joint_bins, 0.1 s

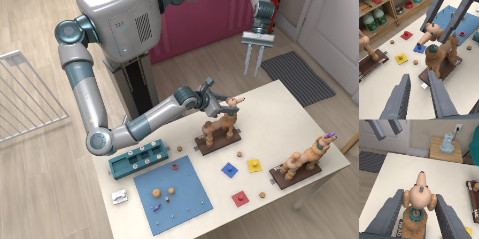R joints 65 19 -73 107 -114 53 5, 572 171 1071, 16 76 -63, 98 -21 0, 56. L joints 10 73 -4 128 -89 60 -14, 518 322 1111, 45 -57 -68, -79 -62 0, 32. Torso joints 810. Base. Camera 1036 -337 2018, -48 26 -84, 58 81 -8

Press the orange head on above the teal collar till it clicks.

128 128 128 128 128 128 128 91 128 128 128 128 128 128 128 63 128 128 128 128
